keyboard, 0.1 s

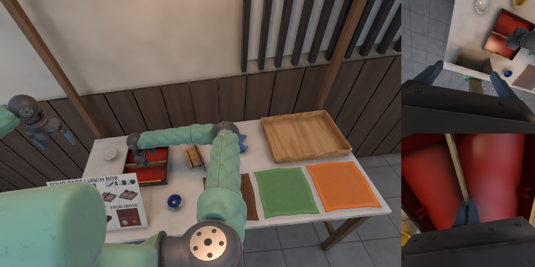R -434 1041 728, 0 100 -1, 4 0 -100, 5. L -675 649 582, 0 100 0, 99 0 16, 110. Base. Camera 1878, -8 74 67, 99 10 0

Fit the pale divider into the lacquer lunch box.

R> d1 f2 x5
